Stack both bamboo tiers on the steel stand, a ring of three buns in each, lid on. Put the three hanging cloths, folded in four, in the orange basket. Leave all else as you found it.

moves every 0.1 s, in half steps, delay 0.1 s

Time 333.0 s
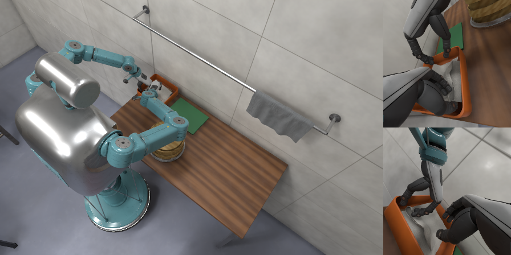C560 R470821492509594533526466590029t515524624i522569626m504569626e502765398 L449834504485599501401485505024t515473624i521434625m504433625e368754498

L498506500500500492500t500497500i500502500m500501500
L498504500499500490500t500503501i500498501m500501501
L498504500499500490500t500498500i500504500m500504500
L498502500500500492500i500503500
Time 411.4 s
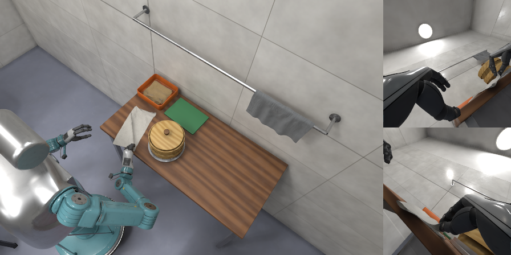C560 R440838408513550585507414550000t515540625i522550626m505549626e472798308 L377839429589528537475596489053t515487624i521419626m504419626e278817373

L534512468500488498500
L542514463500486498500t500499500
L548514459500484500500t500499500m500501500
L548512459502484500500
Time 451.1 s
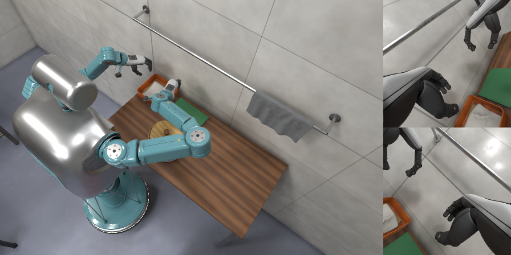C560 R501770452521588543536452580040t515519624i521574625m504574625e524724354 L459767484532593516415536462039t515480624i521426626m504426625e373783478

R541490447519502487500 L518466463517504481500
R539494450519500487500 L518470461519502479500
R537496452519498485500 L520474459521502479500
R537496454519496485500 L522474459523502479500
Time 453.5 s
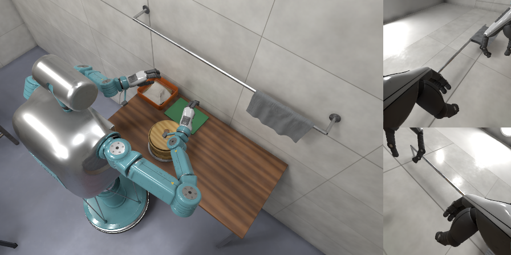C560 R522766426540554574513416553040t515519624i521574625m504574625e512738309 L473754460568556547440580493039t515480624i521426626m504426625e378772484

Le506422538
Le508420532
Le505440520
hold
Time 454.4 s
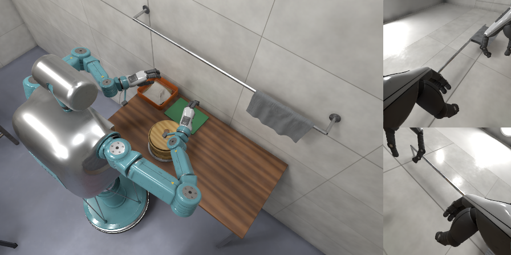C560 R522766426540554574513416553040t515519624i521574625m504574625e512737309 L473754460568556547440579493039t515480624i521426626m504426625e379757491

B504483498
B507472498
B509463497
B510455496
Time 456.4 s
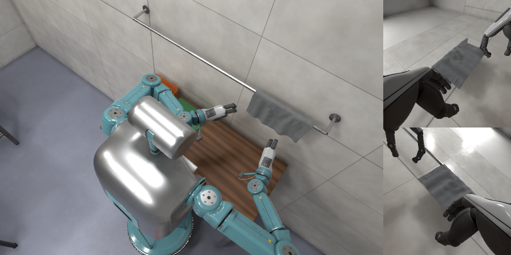C560 R607766378545554572516416553040t515519624i521574625m504574625e590737262 L561754415571556543439579496039t515480624i521426626m504426625e468757452

hold
hold
hold
hold
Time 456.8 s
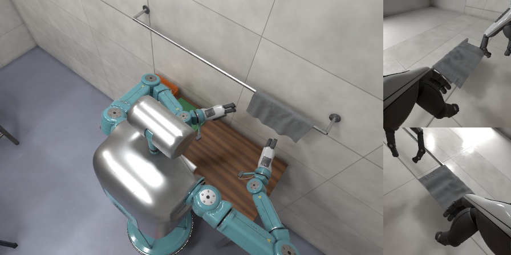C560 R607766378545554572516416553040t515519624i521574625m504574625e590737262 L561754415571556543439579496039t515480624i521426626m504426625e468757452

R504504500504498496500 L502508500506500496500
R510508499509498489500 L506516496511498491500
R514512497515496483500 L510524495517496487500
R516514497519494481500 L512530495521496483500
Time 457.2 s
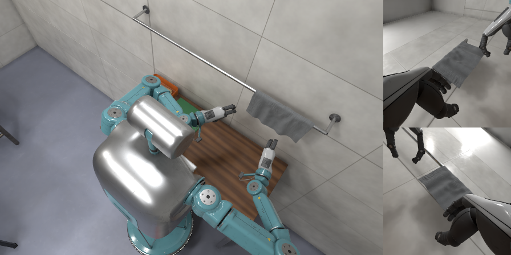C560 R609767378547546576509412547040t515519624i521574625m504574625e591738264 L562756414573549548444583501039t515480624i521426626m504426625e468760450

R518516499521492479500 L514532493523498481500
R518514501521492479500 L514530493523498481500e507526484
R518512499521494479500 L516526495523498481500e509520485
R518510499521494479500 L516524497523496481500e511520483
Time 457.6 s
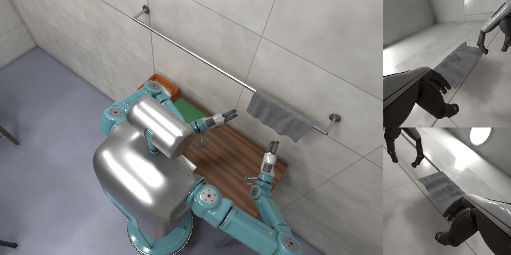C560 R613769378548523584491406532040t515519624i521574625m504574625e595740270 L566762413578527557458589517039t515480624i521426626m504426625e469766447

R518508499521494479500 L516522497523496481500e513518483
R520508501521494477500 L518518497523498483500
R520508501521494477500 L520514497523498483500
R520506501521494479500 L520510499523498481500
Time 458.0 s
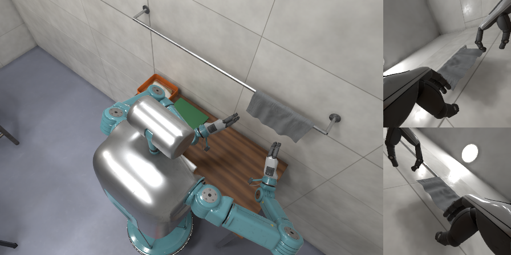C560 R617770378546505588475405518040t515519624i521574625m504574625e599744278 L569765413579508561468590529039t515480624i521426626m504426625e473770443

R520504501521496479500 L520508499523498481500
R520502501521498479500 L520506499523498483500
R520500503521500479500 L520504501525500482500
R520500503521500479500 L522506503525500482500
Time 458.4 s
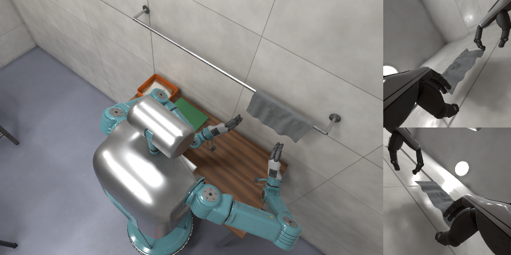C560 R621770378543481588458409501040t515519624i521574625m504574625e601749287 L574765413578484561481586547039t515480624i521426626m504426625e477771440

R522498503521500479500 L526506504523500483500e529494480
R522496505521500479500 L526504504523500483500e533494478
R520494503521500481500 L524502505521500483500
R516494503519500483500 L522504505519500485500
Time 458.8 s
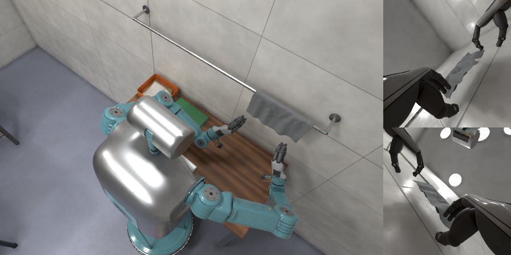C560 R625768379539464585447416488040t515519624i521574625m504574625e602754297 L578766414575466557491580559039t515480624i521426626m504426625e483771435

R514496503513500487500 L518502505515500489500
R512496501509500491500 L512502503512500493500
L506500502
hold
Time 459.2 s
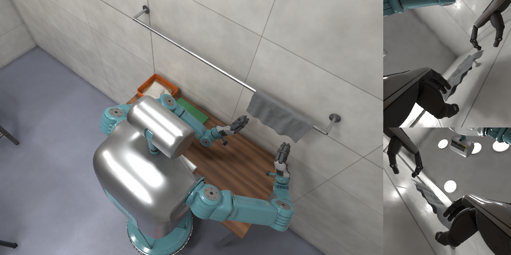C560 R627767379535455582441421482040t515519624i521574625m504574625e601757302 L581766414572457554496575566039t515480624i521426626m504426625e486771432

L500500500500500500500
R500500500
hold
hold
R502492504 L504492502
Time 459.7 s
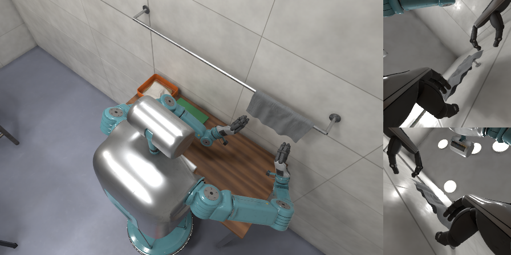C560 R627767379536455582441421482040t515519624i521574625m504574625e601757302 L581766414572457554496575566039t515480624i521426626m504426625e486771432

R504484506 L508484504
R506474508 L510474503
R507470510 L508468504
R506466508 L508464504
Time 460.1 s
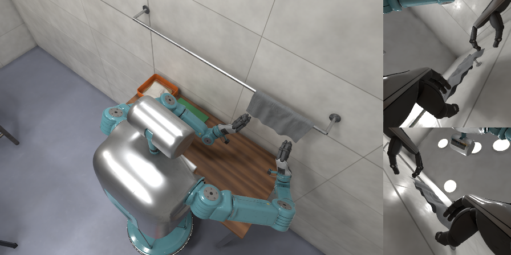C560 R628762381536455582441421482040t515519624i521574625m504574625e602755301 L583760415573457554496575566039t515480624i521426626m504426625e487768433

R504466506 L508462502
R504464504 L506464500
R502464502 L504464500
R500466500 L502466500
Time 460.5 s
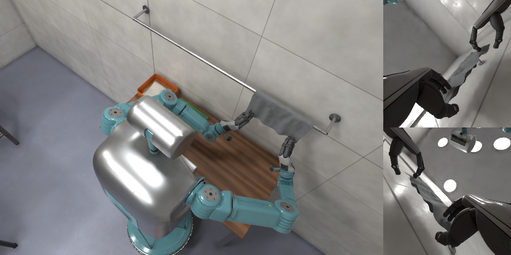C560 R629754381536455582441421482040t515519624i521574625m504574625e603751298 L584752415572457554496575566039t515480624i521426626m504426625e487765435

R498470500 L502470498e504480508
R498476500 L502476496
R498484498 L500482498
R500492500 L500492500
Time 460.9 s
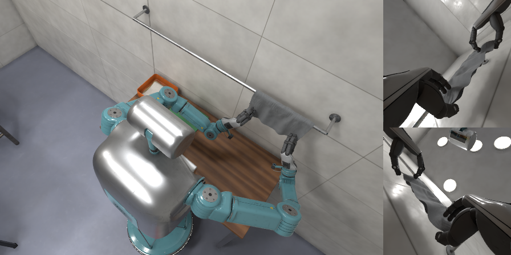C560 R629750381536455582441421482040t515519624i521574625m504574625e603748295 L585747414573457554496575566039t515480624i521426626m504426625e487761437

hold
R500500500 L500500500
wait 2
R500502500t500501500i500499500 L500502500t500497500i500503500m500501500
R502504500t501508499i500495499m501497499 L500504502t501490499i500507499m501504499
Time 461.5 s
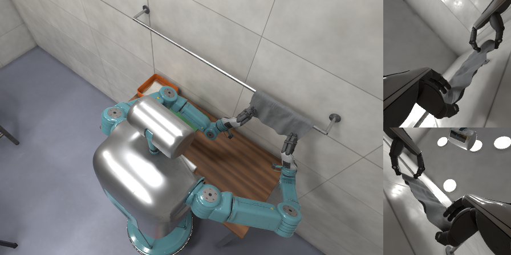C560 R629749381536455582441421482040t515519624i521574625m504574625e603748295 L585747414572457554496575566039t515480624i521426626m504426626e487761437

R502506498t501516497i500490498m501495498 L498506502t501483496i499512497m501507498
R502506498t502519496i499488497m500493498 L498506502t501481495i499513497m500508498
R502506500t501515496i499490498m500494499 L498506500t501486497i500510498m500507499
R502506500t501510498i500493499m500495500 L498506500t501492498i500506499
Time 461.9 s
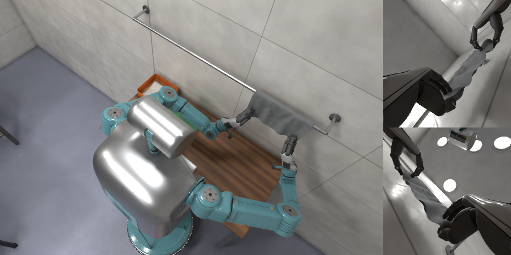C560 R629751381536455582441421482015t516535621i521563623m504568623e603748296 L584748415572457554496575566011t516462620i520439623m504434624e487762437

R502506498t500506499i500495500m500495500 L498506502t500495499i500504499m500504499
R502504498t500504500i500496500m500495500 L498506502t500496499i500504499m500504499
R502504500t500504499i500495499m500495499 L498506502t500496499i500504499m500504499
R502506500t500505499i500495499m500495500 L498506502m500504500
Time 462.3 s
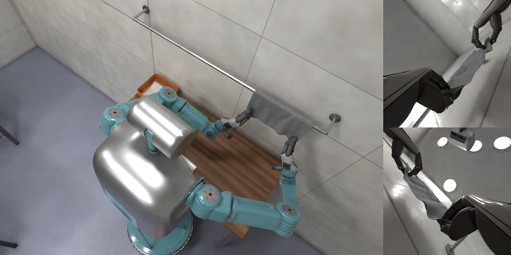C560 R630752381536455582441421482002t517543620i521557623m504562623e603749296 L584750415572457554496575566000t517457620i521443622m504439623e487762437

R502506500t500505499i500494499 L498506502t500495499i500505499m500503500
R502506498t500506499m500497500 Lm500503500
R502504498t500507498i500493498m500496499 L500504500t500494499i500506499
R502504500t500508497i500492497m500496499 L500504500t500494498i499507498m500503500
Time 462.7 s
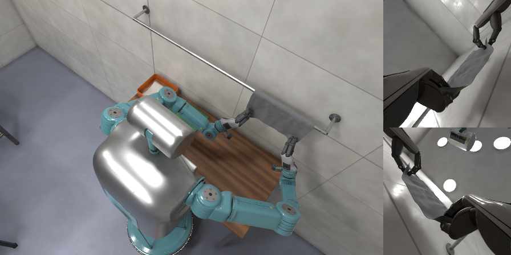C560 R630753381536455582441421482000t517543621i521557624m504558623e603750297 L584751415572457554496575566000t516456620i521444623m504443623e486763437

Rt500508497i499491497 Lt501493498
Rt500509497m500497499 Li499508498m500503500
Lt501492498
Rm500497499 Lt501491497i500509497m500502500
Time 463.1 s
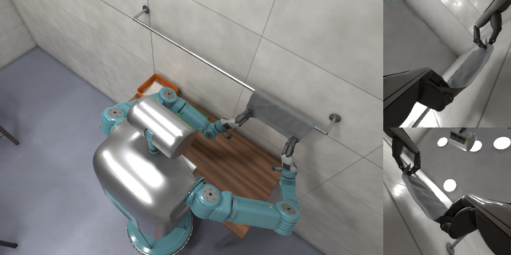C560 R630753381536455582441421482000t516543621i520557624m504556623e603750297 L584751415572457554496575566000t516456621i520445624m504446623e486763437

Rt501510496i500490496m500496499 Lt501490496i500510496m500503499
hold
Lt501490496
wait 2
R494492492 L494492492
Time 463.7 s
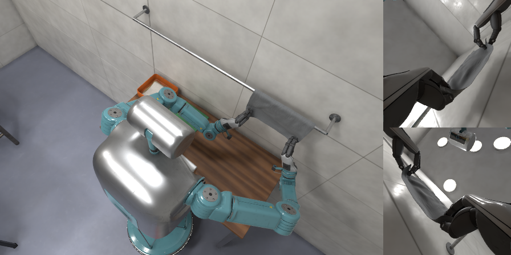C560 R630753381536455582441421482000t516543622i521557624m504555624e603750297 L584751415572457554496575566000t516456621i521445624m504447623e486763437

R487482483502500502500 L487484485498500500500
R478472473502500504500 L480474475
R474466470502500506500 L476468471
R474462470502500508500 L476462469498500502500
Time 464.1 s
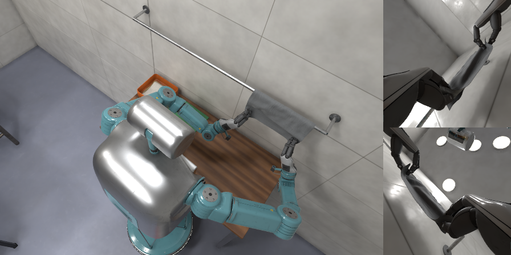C560 R626748376537455581443420482000t516543622i521557624m504555624e602746289 L580746411573457554496576565000t516456621i521445624m504447623e485762439

R474458472500502508500 L476460471496500504500e495482514
R476456473501502512500 L476458471494502504500
R476454473501504514500 L476456473492504504500
R476454475499504516500 L476454475492504504500
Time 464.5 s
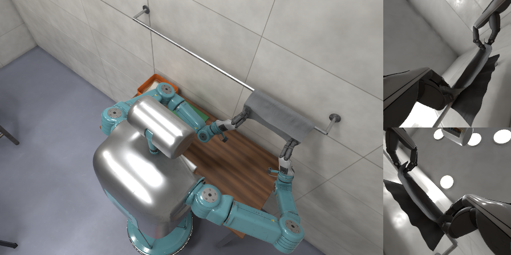C560 R622740371542458580449416482000t516543622i521557624m504555624e599742277 L576739405574462555494578563000t516456621i521445624m504447623e483759442

R476452475499504516500 L477454477492504506500
R479452479499502516500 L479454479492504506500
R481454483499504514500 L481454483492502506500e500478508
R483452485499506514500 L485456487490504507500e502476508
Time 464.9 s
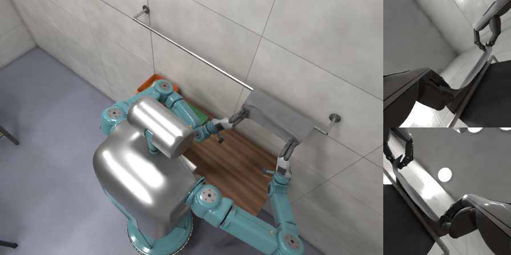C560 R617729365550465579460410485000t516543622i521556624m504555624e593738267 L570728400578469555491581558000t516456621i521445624m504447623e482755444

R485454487497506516500 L487454489489506509500e500478506
R485454489497506518500 L487456489491506509500e500480506
R485456491497506516500 L485456489491504509500e502476506
R490460493497506514500 L490462493491504509500
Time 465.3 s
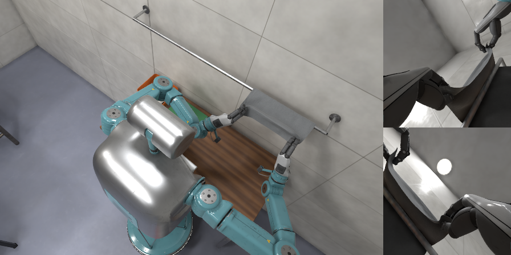C560 R614721363557472578470405488000t516543621i521556624m504555624e588736260 L568720398581477554489584553000t516456621i521445624m504447623e483751445

R492464494499506514500 L492464494492504506500
R494472496499504510500 L494472496494504504500
R496480500498502508500 L496480498494504504500
R498488500
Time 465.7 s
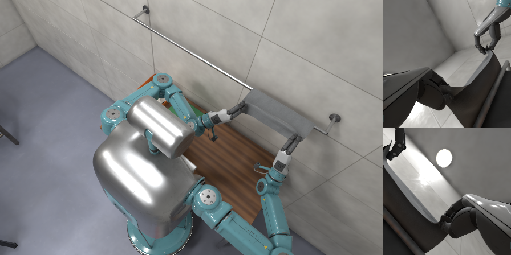C560 R613714362561479576478403490000t516543621i521556624m504555624e586735257 L567713397584484553486586548000t516456621i521445624m504447623e483748446

hold
hold
hold
hold
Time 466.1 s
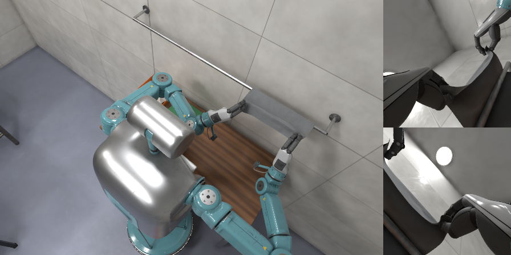C560 R613713362562479576479403491000t516543621i521556624m504555624e586735257 L566713397584485552485587547000t516456621i521445624m504447623e483747446

hold
hold
hold
hold
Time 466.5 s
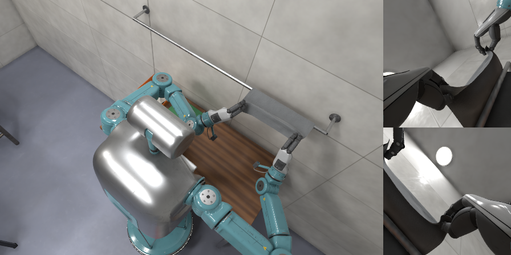C560 R613713362562479576479403490000t516543621i521556624m504555624e586735257 L567713397584485552486587547000t516456621i521445624m504447623e483747446

hold
hold
hold
hold
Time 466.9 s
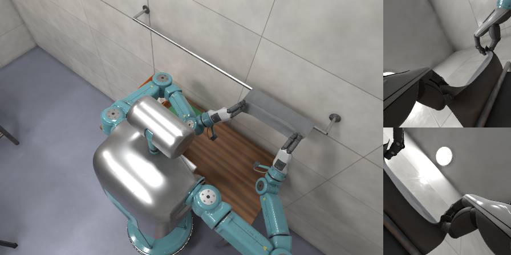C560 R613713362562479576479403490000t516543621i521556624m504555624e586735257 L567713397584485552486587547000t516456621i521445624m504447623e483747446

hold
hold
hold
hold
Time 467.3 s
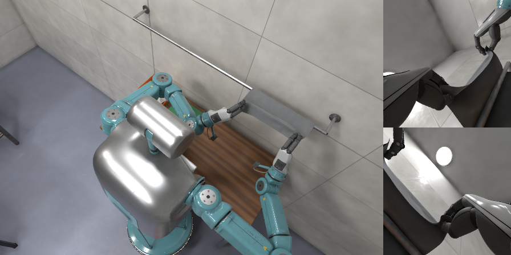C560 R613713362562479576479403490000t516543621i521556624m504555624e586735257 L567713397584485552486587547000t516456621i521445624m504447623e483747446

hold
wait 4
R500500502 L500498502 B500500499
R502500506 L500498506500498500500 B499501497
R503500512500498500500 L499500510 B498501495
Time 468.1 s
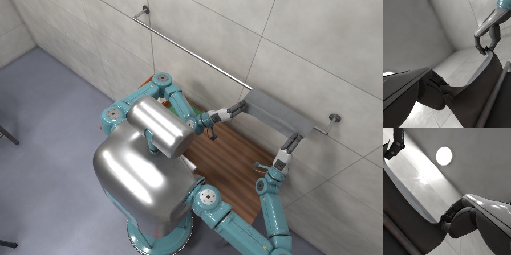C560 R613713362562479576479403491000t516543621i521556624m504555624e586735257 L567713397584485552486587547000t516456621i521445624m504447623e483747446

R501500516500496500500 L497500512500496500500 B497501493
R501500520500496500500 L497500514500496500500 B497501492
R504500526500496500500 L499500518500496500500 B496501490
R504500532500494500500 L497500522500494500500 B496501487
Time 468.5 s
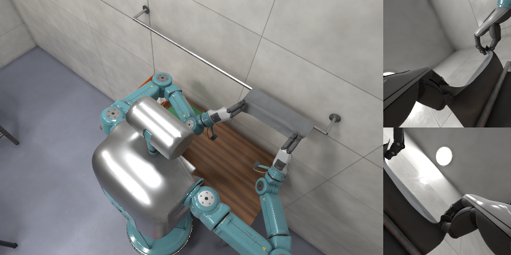C560 R613713362562479576479403490000t516543621i521556624m504555624e586736257 L566713397584485553485587547000t516456621i521445624m504447623e483747446

R504500534500494500500 L495500524500494500500e489494509 B495501485
R504500536500494500500 L496500526500494500500e487492511 B494501484
R504500540500492500500 L496500528500492500500 B494502483
R505500544500492500500 L496500530500492500500 B494502482
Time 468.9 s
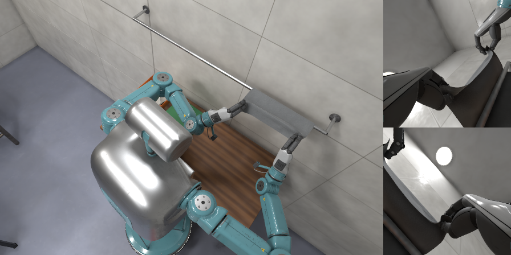C560 R613713362562479576479403490000t516543621i521556624m504555624e585736257 L567713397584485552486587548000t516456621i521445624m504447623e484747446

R505500550500492500500 L496500534500492500500 B493502481
R505500550500492500500 L496500536500492500500 B493502479
R505500550498492500500 L494500536500490500500 B493503478
R505500554498490500500e527494546 L494500538500490500500 B492503478
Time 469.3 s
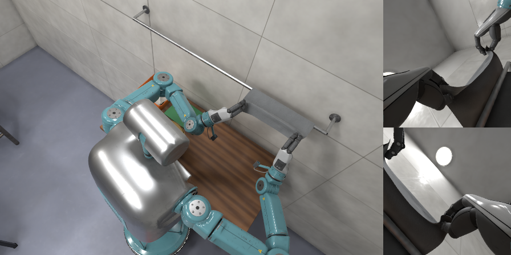C560 R613713362562479576479403491000t516543621i521556624m504555624e583736257 L567713397584485552485587548000t516456621i521445624m504447623e484747447

R505500556500490500500 L494500540500490500500e483494513 B492502478
R507500554500490500500 L494500538500490500500e481492515 B492502477
R507502554500490502500 L494500538500490500500e481498513 B492502476
R505500556500490500500 L494500538500490500500e481500515 B492502477
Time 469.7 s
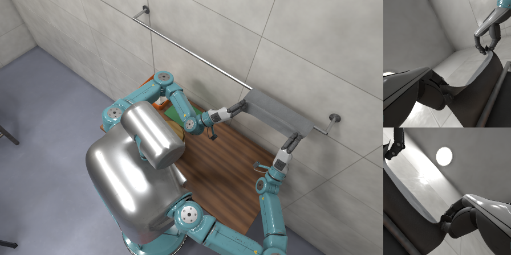C560 R613713362562480576479403491000t516543621i521556624m504555624e579735257 L567713397584485552485587548000t516456621i521445624m504447623e485746447

R505500556500492500500 L494500540500490500500e481498515 B492503477
R507500554500492500500 L494500538500490500500e481498515 B492503477
R507500552500490500500 L494500538500490500500e481496515 B492502478
R507500550500490500500 L496500534500492500500 B492502479
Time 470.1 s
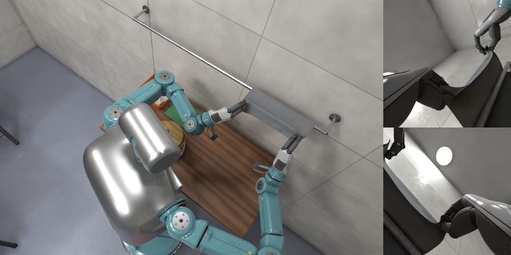C560 R613713362562479576479403491000t516543621i521556624m504555624e575735258 L567713397584485552485587548000t516456621i521445624m504447623e486746447

R505500548500492500500 L496500534500492500500 B493502480
R503500548500492500500 L494500534498492500500 B493502481
R505500546500492500500 L496500532498492500500 B493502482
R506500540500494500500 L496500526500492500500 B494502483
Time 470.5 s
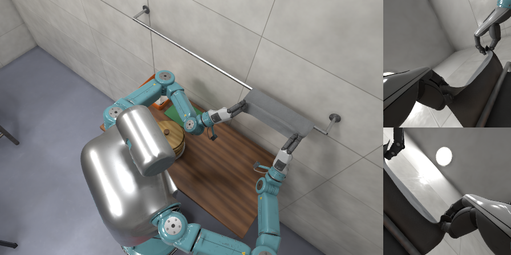C560 R613713362562479576479403490000t516543621i521556624m504555624e571736259 L567713397584486552486587547000t516456621i521445624m504447623e486746448

R504500534500494500500 L495500524500492500500 B495502484
R504500532498494500500 L497500524500494500500 B496501486
R504500530 L499500522500496500500 B496501488
R503500524500496500500 L499500516500496500500 B496501490
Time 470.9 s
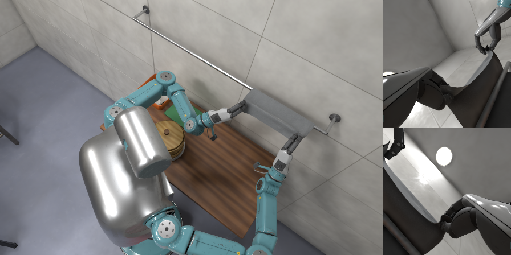C560 R613713362562480576479403491000t516543621i521556624m504555624e568736260 L567713397584486552485587547000t516456621i521445624m504447623e487746448

R503502520 L499500514500496500500 B497501492
R503500514500498502500 L499500510 B498501494
R503500510500498502500 L500500508500498500500 B499500496
R500500506
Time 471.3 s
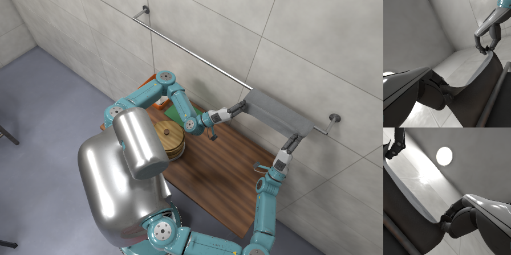C560 R613713362562480575480403491000t516543621i521556624m504555624e566736260 L567713397584486552486587547000t516456621i521445624m504447623e487746448

hold
hold
hold
hold
hold
